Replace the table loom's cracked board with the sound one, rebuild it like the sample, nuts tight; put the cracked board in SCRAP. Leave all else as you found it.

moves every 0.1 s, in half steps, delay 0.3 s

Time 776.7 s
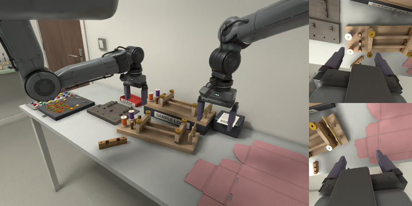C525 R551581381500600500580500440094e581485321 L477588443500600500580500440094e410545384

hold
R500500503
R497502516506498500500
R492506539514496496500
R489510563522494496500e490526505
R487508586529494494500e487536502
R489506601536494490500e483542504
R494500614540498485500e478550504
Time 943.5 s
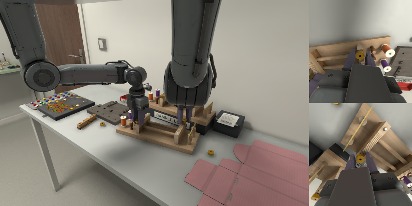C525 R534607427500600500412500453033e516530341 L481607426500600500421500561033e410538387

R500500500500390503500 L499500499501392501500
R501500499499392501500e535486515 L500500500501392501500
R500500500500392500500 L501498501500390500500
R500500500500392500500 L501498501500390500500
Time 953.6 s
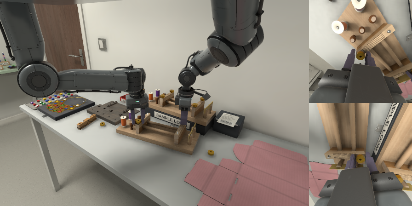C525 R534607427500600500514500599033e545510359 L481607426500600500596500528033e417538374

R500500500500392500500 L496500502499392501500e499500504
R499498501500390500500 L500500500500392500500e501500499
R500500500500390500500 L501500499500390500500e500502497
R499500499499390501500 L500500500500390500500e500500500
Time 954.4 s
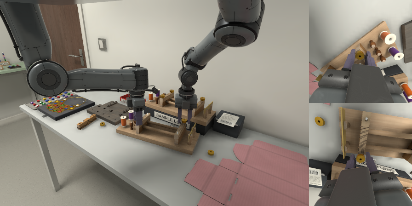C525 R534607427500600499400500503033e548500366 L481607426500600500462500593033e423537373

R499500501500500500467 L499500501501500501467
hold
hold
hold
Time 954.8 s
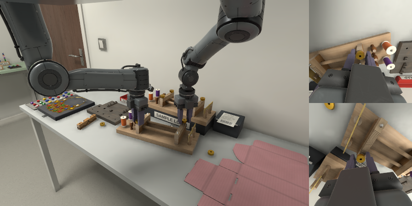C525 R534607427500600500403500475033e549498367 L481607426500600500438500578033e424537372

hold
hold
hold
hold
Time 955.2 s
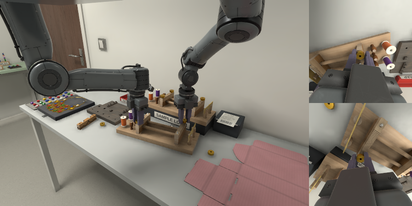C525 R534607427500600500403500475024e549498367 L481607426500600500438500578025e424537373

R500500500500546500500 L497500503500546500500
R500500500500592500500 L499500501500594500500
R500500500500608500500 L499500501500610500500
R500500500500610500500 L499500501500610500500
R500500500500610500500 L499500501500612500500
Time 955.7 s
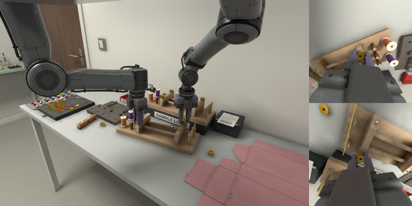C525 R534607427500600500400500499023e549499366 L481607426500600500458500591024e422538373

R500500500500610500500 L499500501500612500500
R500500500500610500500 L497500503500612500500
R500500500500610500500 L497500503500612500500
R500500500500610500500 L497500503500610500500
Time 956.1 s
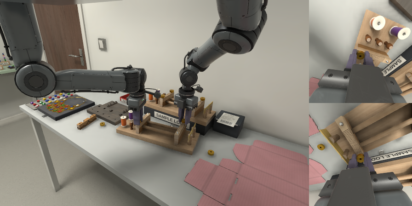C525 R534607427500600500432500574023e548504363 L481607426500600500539500592024e414538375

R500500500500610500500 L497500503500610500500
R500500500500608500500 L497500503500612500500
R500500500500608500500 L497500503501612499500
R500500500500610500500 L497500503501612499500
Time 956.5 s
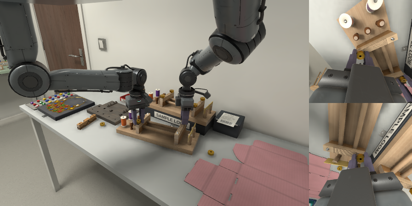C525 R534607427500600500510500599023e546509359 L481607426500600499595500533024e409538375

R499500501500610500500 L497500503503610500500
R499500501500610500500 L497500503501610501500
R499500501500610500500 L497500503500612500500
R499500501500608500500 L497500503500612500500
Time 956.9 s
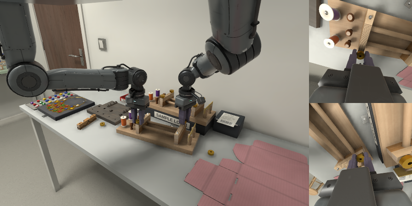C525 R534607427500600500581500559023e543514355 L481607426500600500587500451024e407538376

R499500501501608499500e476524478 L497500503500612500500
R499500501501610499500 L497500503500612500500
R499500501500610500500 L497500503501610501500e506500532
R500500503500608500500 L497500503501610501500
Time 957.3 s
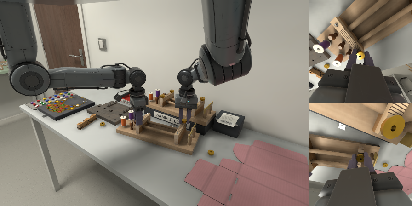C525 R534607427500600499598500480023e538520351 L481607426500600500522500402024e406538378

R500500503501608499500 L497500503500612500500
R500500503501610499500 L497500503500612500500
R500500503500610500500 L497500503503612500500
R500500503500608500500 L497500503503612500500
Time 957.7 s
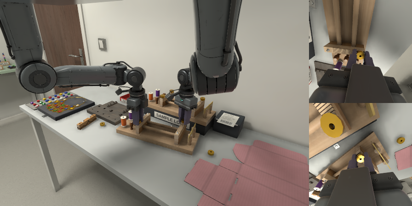C525 R534607427500600499551500414023e531526346 L481607426500600499443500418024e408538383

R500500503500606500500 L497500503500610500500e498494541
R500500503501598499500 L497500503500600500500e498498514
R500500503501588499500 L499500501500590500500e497500500
R500500503500584500500 L497500500501584501500e497502494
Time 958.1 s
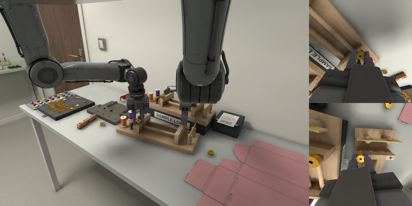C525 R534607427500600499470499405023e523529342 L481607426500600500401500487025e409537393

R500500503500584500500 L497500500501582501500e497500500
R499500504501584499500 L497500500500586500500e499500504
R500500503501576499500 L496500502500582500500e500500500
R500500503501548499500 L496500502500552500500
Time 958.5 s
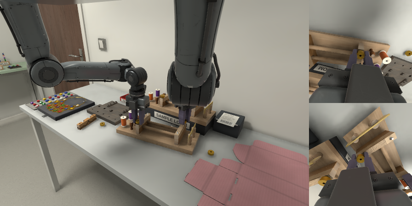C525 R534607427499600499418499443025e518530341 L481607426500600500414500550023e409537395

L496500502501522501500
hold
hold
hold
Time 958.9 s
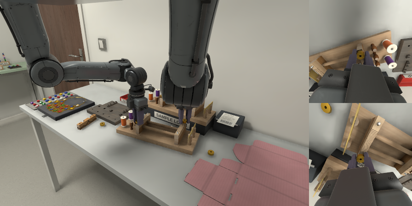C525 R534607427500600500401500485023e515531342 L481607426501600500443501582025e409537395

R500500503500498500511 L497500503500502500510
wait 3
L499500501
hold
R499496499500496500500 L501494499500494500500e509504478
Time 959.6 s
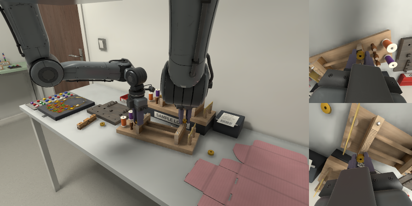C525 R534607427500600500401500485023e515530342 L481607426501600500444500583033e409537395

R499490499500488500500 L501482499500480500500e519508450
R501482499500476500500 L493474502500458500500e522508431
R504472496500460500500 L481470509500432500500e516504428
R509470487500446500503 L464476516500416503500e501500439
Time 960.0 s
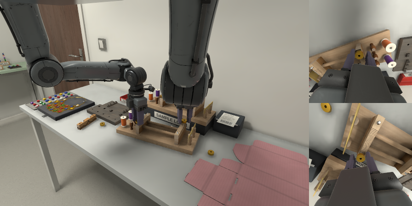C525 R534607428500600500401500483034e515531342 L481606427501600500443500582034e409537394

R520482472499438501500 L451488521500410503500e482498457
R528494460499434501500 L446498524500408500500e473500467
R531500457500432500500 L445500528500408500500
R532502456500432500500 L446500527501408501500
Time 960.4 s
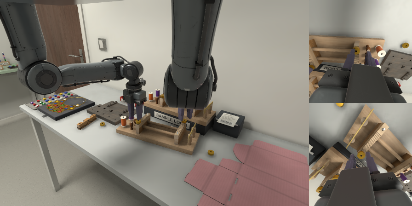C525 R535601426500600500410501456034e517532338 L477601429500600500412500548034e412538379

R535500456500434500500 L446500527501408501500
R532500456500434500500 L443500527501408501500
R532500456500432500500 L445500525500408500500
R533500457499432501500e510504483 L446500524500408500500
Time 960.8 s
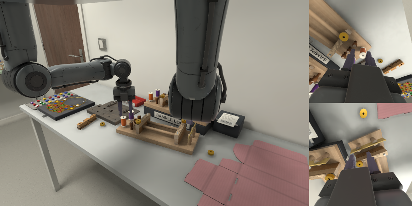C525 R542600417500600500444500417037e519534331 L465600434500600499402500479034e408538372

R533500457499432501500e511502485 L446500527501408501500
R533502457500432500500e509502484 L446500527501408501500
R531504457500434500500 L445500525500408500500
R529510462500434500500 L445502525500408500500
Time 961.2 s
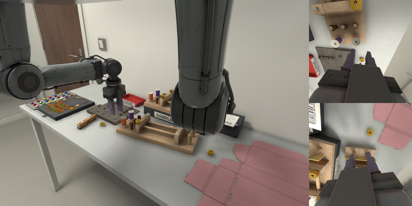C525 R549600407500600500493500400037e520536324 L452600440500600499440500420034e406537366

R525520469500432500500 L446502527501408501500
R516536479499432499500 L453512522501408501500
R508552488499432499500 L460530518500408500500
R504560496499440501500 L475552513500412500500
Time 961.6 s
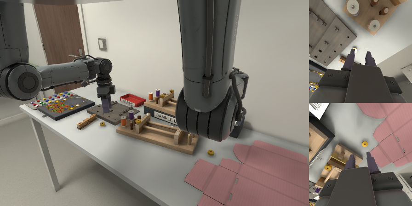C525 R556601398500600501543501410037e523536321 L440601446501600500508499400034e407537363

R501560499500450503500 L489574506499414501500
R501548499501466501500 L497574503500432503500
R501532499500484500500 L499554501501464501500
R500516500 L499530499501488499500
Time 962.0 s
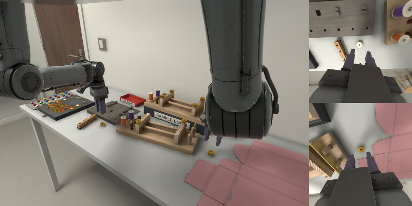C525 R558612395500600500582500442037e536534318 L432607450501600500571499429034e407537364

L500510500
L500502500500500500500
R500500500
hold
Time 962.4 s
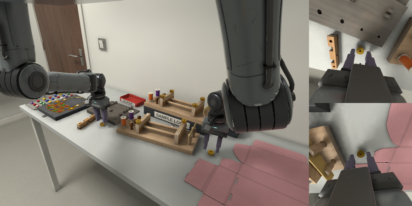C525 R558620395500600500590500456037e541532319 L431619450500600500590500456034e410538367

hold
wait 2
R500512500 L500512500
R500524500 L499524501
R500528500 L500526503
